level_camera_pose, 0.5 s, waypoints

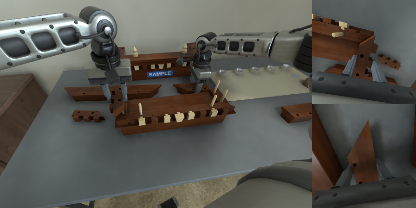R 181 400 491, 0 100 0, -13 0 99, 59. L -126 295 314, -1 100 -1, -99 -2 -15, 39. Base. Head -24 46. Camera 1227, 0 72 69, 100 0 0
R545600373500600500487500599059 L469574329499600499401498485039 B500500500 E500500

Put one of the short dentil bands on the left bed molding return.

R545600373500600500487500599049 L468577329498600499401498485029
